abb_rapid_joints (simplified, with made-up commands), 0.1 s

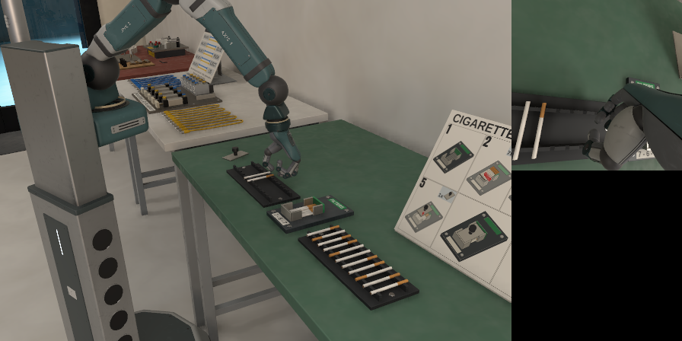R joints 67 45 98 31 -7, 261 -452 59, -27 45 -85, 41 -74 -53, 4, tips 17 33 107, 18 61 108, 6 43 74. Torso joints 744. Base. Camera -686 -1253 590, 68 62 -38, 66 -75 -6
MoveAbsJ [67.3,45.3,98.3,31.1,-6.7], v10, fine, tool0;
g_MoveTo 4.0;
Set_thumb [17.4,33.2,106.5];
Set_index [18.0,61.2,107.6];
Set_middle [6.1,43.0,73.8];
Set_torso [743.6];
Set_base [0.0,0.0,0.0];

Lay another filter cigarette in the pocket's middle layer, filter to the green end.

MoveAbsJ [66.3,41.0,108.0,21.5,17.5], v400, fine, tool0;
g_MoveTo 3.9;
Set_thumb [17.4,32.8,106.5];
Set_index [17.9,60.9,107.5];
Set_middle [5.8,43.4,73.7];
